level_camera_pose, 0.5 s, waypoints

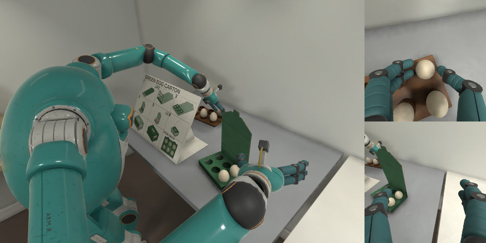R 200 390 401, 52 37 77, 85 -15 -50, 126, tips 0 -75 145, 12 74 147, -12 74 146. L 174 591 1029, 49 84 24, 43 1 -90, 44, tips 0 31 145, 12 -30 147, -12 -30 146. Base. Camera 644, -3 54 84, 100 6 0
R550597350552537577585485450126t500500500i500500500m500500500 L544648507549584524543501410044t500500500i500500500m500500500 B500500500

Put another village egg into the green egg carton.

Rt500499500 L544648507549584524543501410027t500491500i500509500m500509500
